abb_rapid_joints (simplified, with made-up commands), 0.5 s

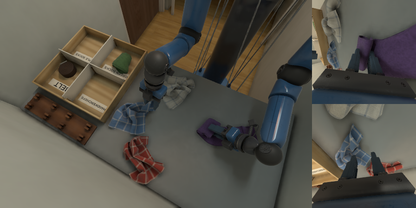R joints 9 -2 124 -1 -108 5, 442 -274 116, 24 -5 -97, 23 97 1, 39. L joints -7 10 82 46 -103 -10, 434 16 31, -28 -67 -69, 27 63 -73, 24. Torso joints 656. Base. Camera 660 -139 731, -33 -17 -93, -36 93 -4
T_ROB_R: MoveAbsJ [8.6,-2.1,124.1,-0.9,-107.9,4.6], v10, fine, tool0;
T_ROB_R: g_MoveTo 38.5;
T_ROB_L: MoveAbsJ [-6.9,10.3,81.8,45.8,-103.1,-9.9], v10, fine, tool0;
T_ROB_L: g_MoveTo 24.5;
Set_torso [656.2];
Set_base [0.0,0.0,0.0];

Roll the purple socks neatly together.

T_ROB_L: MoveAbsJ [-5.3,10.9,83.2,42.4,-105.2,-10.2], v50, fine, tool0;
T_ROB_L: g_MoveTo 27.5;
